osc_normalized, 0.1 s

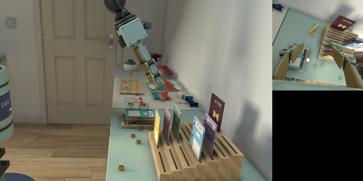R 821 -160 231, 50 -9 -86, 12 -98 18, 107. Base. Camera 701 -1068 466, 5 95 -30, 100 -3 6

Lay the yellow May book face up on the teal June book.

[-0.015, -0.066, 0.002, 0.011, -0.108, 0.018, -0.21, 0.000, 0.000, 0.000]
